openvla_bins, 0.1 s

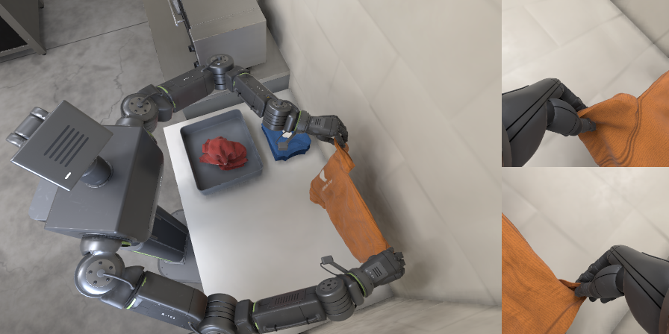R 355 217 705, 66 -6 75, 57 -60 -56, 0, tips 12 34 106, 18 43 106, 2 40 106, -11 38 102, -23 40 92. L 255 -65 782, 71 45 54, -64 11 76, 0, tips 11 -33 105, 17 -43 106, 2 -41 106, -11 -39 103, -23 -40 91. Base. Camera 1208, -5 -40 -92

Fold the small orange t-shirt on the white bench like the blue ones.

133 127 131 128 128 129 0 128 128 128 128 128 128 128 128 128 128 128 128 128 128 128 134 127 132 128 128 128 0 128 128 128 128 128 128 128 128 128 128 128 128 128 128 128 128 128 128
